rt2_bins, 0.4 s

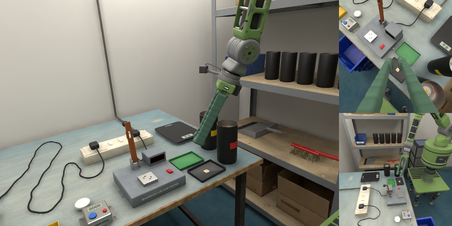R 303 -526 146, 31 -29 -91, -65 -76 2, 16. Camera 763 63 502, -47 -82 -33, -85 52 -7

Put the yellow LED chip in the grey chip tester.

0 119 131 79 129 128 124 225
